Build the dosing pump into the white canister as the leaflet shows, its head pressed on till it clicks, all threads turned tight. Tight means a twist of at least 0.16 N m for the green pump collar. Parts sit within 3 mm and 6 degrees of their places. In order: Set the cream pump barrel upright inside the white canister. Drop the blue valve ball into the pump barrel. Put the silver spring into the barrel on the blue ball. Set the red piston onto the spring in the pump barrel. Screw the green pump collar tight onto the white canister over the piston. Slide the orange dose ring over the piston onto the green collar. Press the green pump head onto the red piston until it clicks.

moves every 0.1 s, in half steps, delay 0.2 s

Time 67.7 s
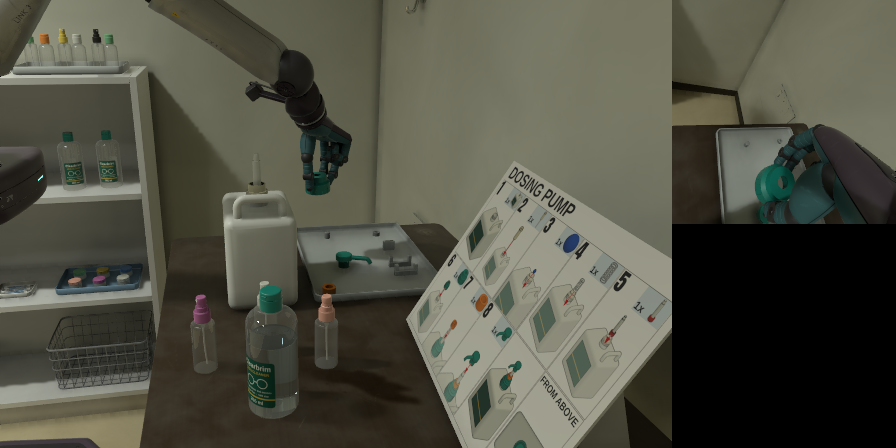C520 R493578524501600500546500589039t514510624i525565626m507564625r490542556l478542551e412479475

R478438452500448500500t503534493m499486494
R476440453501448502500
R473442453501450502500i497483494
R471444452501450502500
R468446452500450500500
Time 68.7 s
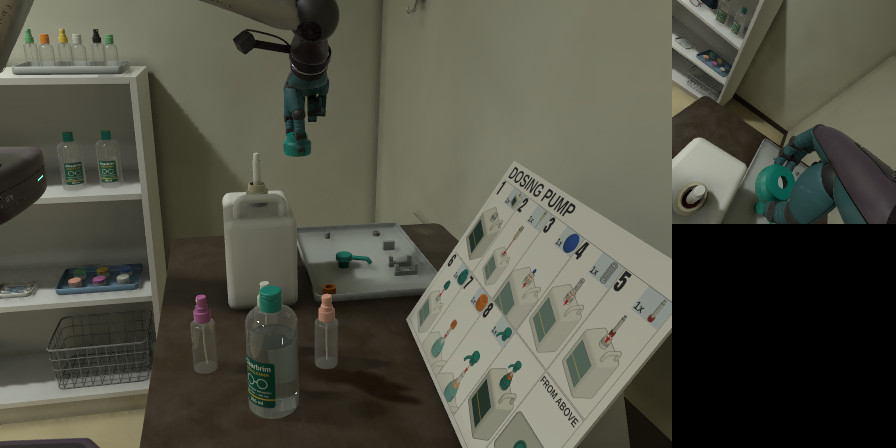C520 R482555505501600501476500597039t514511624i523565626m506564625r490543556l478542551e409478464

R451466449498448501500
R447476450498448501500
R443488452500450500500
R449504460500462500500
R457516471501474502500
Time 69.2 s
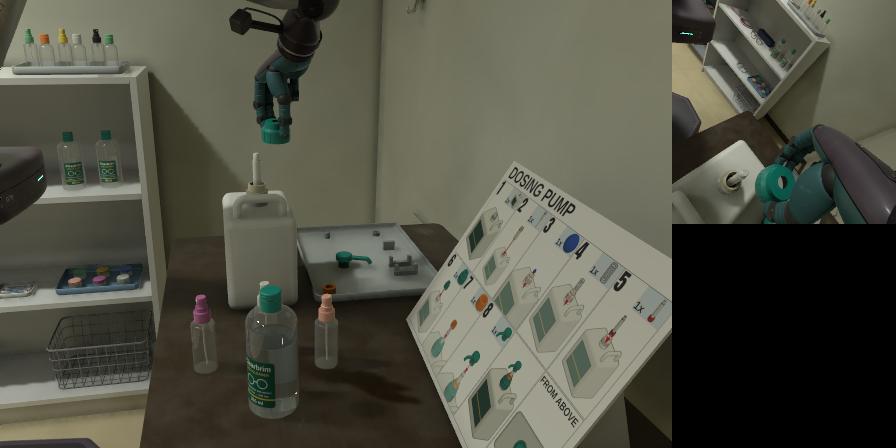C520 R472550495501600501443500582039t514511624i523565626m506564625r490543556l478542551e407477461

R473516483
Rt502526496i499487496m500490496
Rt502524496i499488496m500491496
hold
R497500500
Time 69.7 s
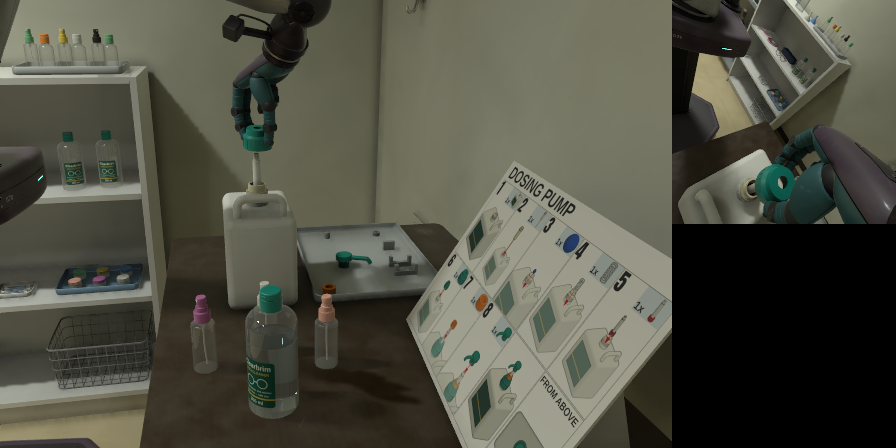C520 R467552491500600501434499575040t514510624i524565626m506565625r490543556l478542551e405476459

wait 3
R493500507491500494500
R489504513484500492500
R490512514484500492500
R493524507
R497532502
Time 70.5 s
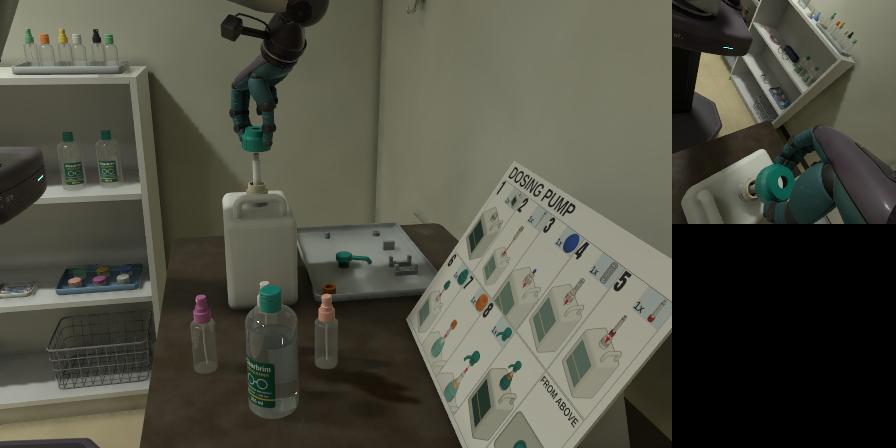C520 R466552492502600496434504575040t514510624i524565626m506565625r490543556l478542551e404474462

R497534500
R497534500
R499536498e512508503
R499536498
R499534498
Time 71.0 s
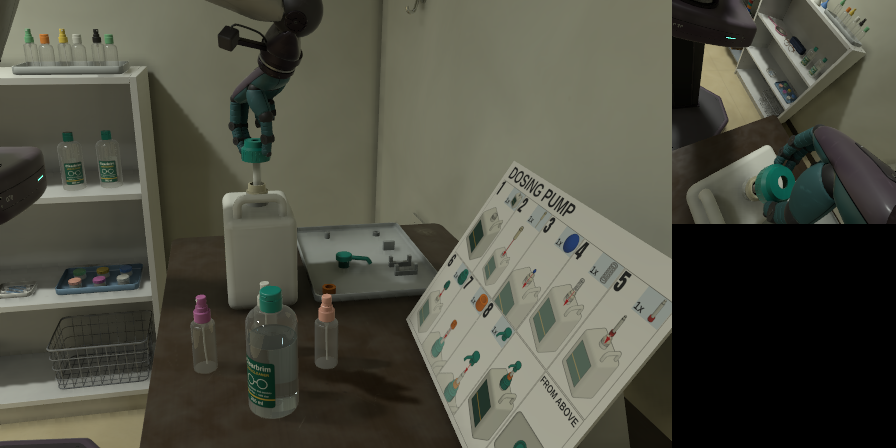C520 R466559493504600493434508575040t514510624i524565626m506565625r490543556l478542551e405475462

R497524500
hold
R497504500
hold
hold
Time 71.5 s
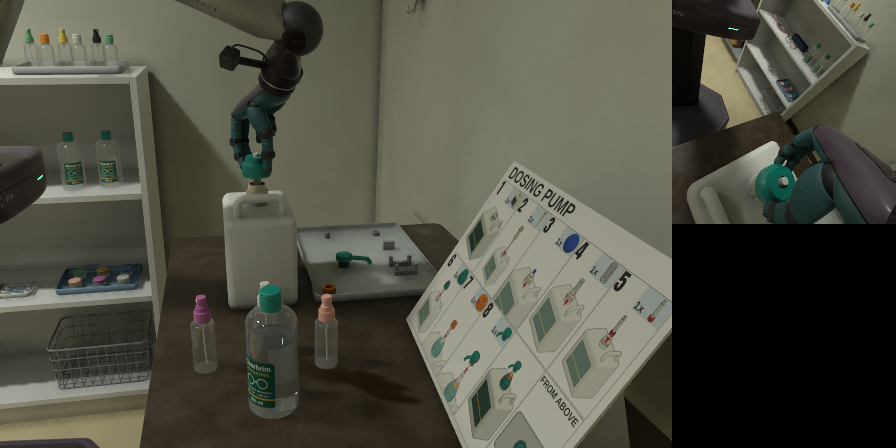C520 R466564493504600493434508575040t514510624i524565626m506565625r490543556l478542551e407476462

hold
R498500501
R498504501
R498508501
R499510498t503524497
R499512498
R497512500
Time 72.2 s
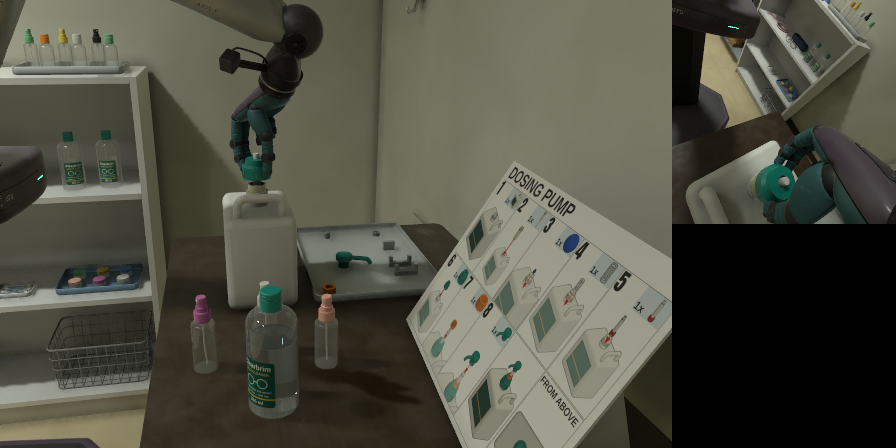C520 R466566493504600493434507575040t515510624i524565626m506565625r490543556l478542551e407476462

R497512500
R497510500
R497510500
R497512500
R497512500
